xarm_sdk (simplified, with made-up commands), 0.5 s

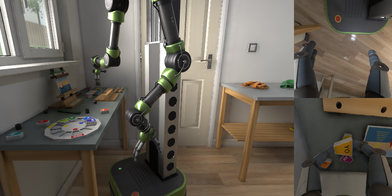R 119 -747 813, 1 2 -100, 34 94 2, 42, tips 0 -29 145, 12 30 146, -12 30 146. L 111 218 579, 0 0 -100, -100 5 0, 126, tips 0 75 145, 12 -74 147, -12 -74 147. Base. Camera 477 864 1089, -47 -84 -26, -87 49 -1
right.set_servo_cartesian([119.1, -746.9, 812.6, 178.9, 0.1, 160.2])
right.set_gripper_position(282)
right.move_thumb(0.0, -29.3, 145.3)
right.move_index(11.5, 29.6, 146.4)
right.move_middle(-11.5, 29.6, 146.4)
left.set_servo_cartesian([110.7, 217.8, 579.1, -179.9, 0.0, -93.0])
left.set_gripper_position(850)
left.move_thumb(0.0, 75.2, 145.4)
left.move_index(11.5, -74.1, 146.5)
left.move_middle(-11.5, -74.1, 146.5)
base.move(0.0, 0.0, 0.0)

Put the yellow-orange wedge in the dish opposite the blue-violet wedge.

right.set_servo_cartesian([190.5, -597.6, 814.7, 178.2, 0.2, 147.1])
right.set_gripper_position(183)
right.move_thumb(0.0, -20.0, 142.9)
right.move_index(11.5, 23.0, 145.1)
right.move_middle(-11.5, 23.0, 145.1)
left.set_servo_cartesian([110.8, 217.8, 578.9, -180.0, -0.1, -93.0])
base.move(-0.2, 0.0, 0.0)
